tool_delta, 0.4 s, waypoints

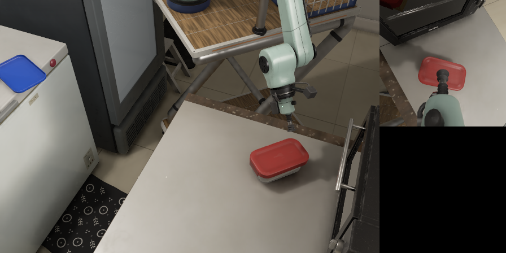R 283 854 726, 26 77 -59, -64 -32 -70, 40. Camera 1021, 0 76 66, 100 0 0

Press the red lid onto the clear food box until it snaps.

R505503493498504501500
